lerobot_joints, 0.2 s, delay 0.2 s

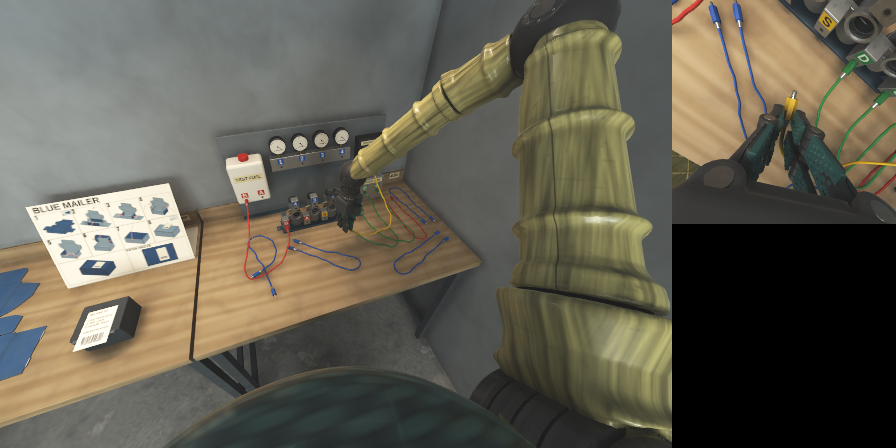R joints 129 29 21 108 -64 -35 23, 734 -245 139, 11 4 -99, 40 -92 0, 13. Torso joints 757. Base. Head -17 44. Camera 128 -25 760, 69 -21 -69, -29 -96 0
{"j1.pos": 129.0, "j2.pos": 28.5, "j3.pos": 21.2, "j4.pos": 108.2, "j5.pos": -63.5, "j6.pos": -34.6, "j7.pos": 23.3, "grip.pos": 11, "t1.pos": 757.4, "forward.pos": 0.0, "left.pos": 0.0, "turn_left.pos": 0.0, "pan.pos": -16.9, "tilt.pos": 43.9}

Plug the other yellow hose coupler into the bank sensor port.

{"j1.pos": 120.8, "j2.pos": 17.9, "j3.pos": 19.4, "j4.pos": 97.9, "j5.pos": -58.2, "j6.pos": -29.8, "j7.pos": 44.2, "grip.pos": 0, "t1.pos": 757.4, "forward.pos": 0.0, "left.pos": 0.0, "turn_left.pos": 0.0, "pan.pos": -16.8, "tilt.pos": 43.9}
